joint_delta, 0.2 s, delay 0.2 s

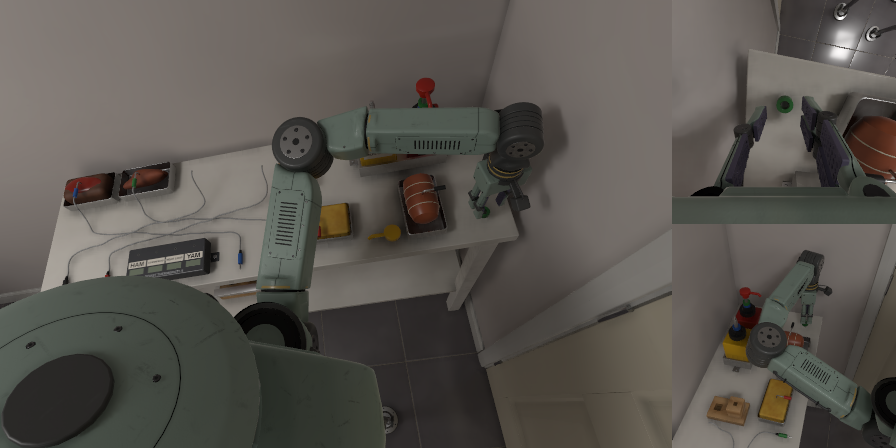R joints -7 107 86 95 73 92 65, 612 -349 53, 0 0 -100, -44 90 0, 44. Torso joints 608. Base. Camera 187 -210 837, 39 21 -90, 17 -97 -16

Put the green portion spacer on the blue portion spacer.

R498497502504503495499500 B500500500
